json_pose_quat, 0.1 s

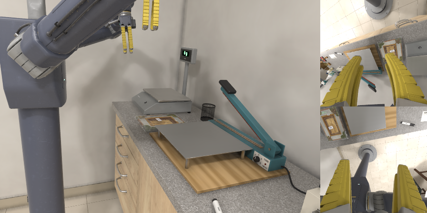R 381 -233 497, 0 0 -100, -25 -97 0, 110. L 390 127 401, 7 -29 -95, 20 94 -27, 61. Camera 145 -1006 479, 34 89 -29, 94 -33 7
{"right": {"position": [0.381, -0.233, 0.497], "rotation": [0.001, -0.992, 0.125, 0.000], "gripper": 0.110}, "left": {"position": [0.390, 0.127, 0.401], "rotation": [0.049, 0.095, 0.984, -0.142], "gripper": 0.061}}

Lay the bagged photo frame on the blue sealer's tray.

{"right": {"position": [0.381, -0.234, 0.496]}, "left": {"position": [0.405, 0.156, 0.379], "rotation": [0.068, 0.071, 0.971, -0.217], "gripper": 0.042}}
